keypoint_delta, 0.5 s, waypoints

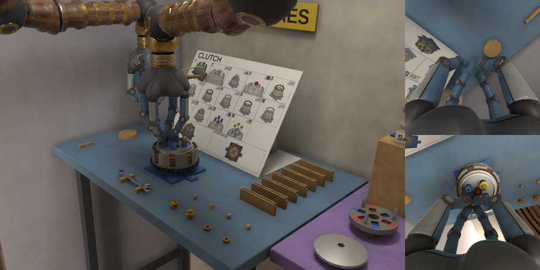R -95 379 980, 0 100 0, -35 0 -94, 12, tips 0 -16 179, 15 -1 178, 0 16 178, -16 0 179. L -167 373 1233, 0 100 0, -79 0 -62, 26, tips 0 23 179, 23 0 179, 0 -23 179, -23 0 179. Base. Camera 1307, 0 36 93, 100 -1 0

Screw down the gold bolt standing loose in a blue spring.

R500506499523501478474501521t500501499i502501502m500501501r500500500 L500500501496501496503501502t500500500i500500500m500500500r500500500 B500500500
